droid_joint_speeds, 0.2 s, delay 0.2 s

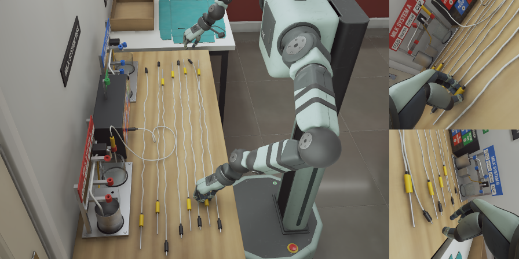R joints 121 50 -39 115 -52 25 -99, 341 -464 76, 14 -31 -94, 93 37 1, 11, tips 13 23 105, 12 56 106, 5 36 62, -9 34 55. L joints 47 83 74 122 -7 39 -93, 338 331 12, -1 1 -100, -100 1 1, 7, tips 13 -31 103, 20 -51 105, 4 -51 104, -9 -37 47. Torso joints 834. Base. Camera 437 1113 1039, -6 -73 -68, -100 7 1

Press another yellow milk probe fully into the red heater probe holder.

[-0.53, 0.25, 0.58, -0.22, 0.09, 0.11, -0.20, 0.86, 0.000, 0.000, 0.000, 0.000, 0.000, 0.000, 0.000, 0.000, 0.000, 0.000, 0.000, 0.000, 0.00, 0.00, 0.00, 0.00, 0.00, 0.00, 0.00, 1.00, 0.000, 0.000, 0.000, 0.000, 0.000, 0.000, 0.000, 0.000, 0.000, 0.000, 0.000, 0.000, 0.000, 0.000, 0.000, 0.00]
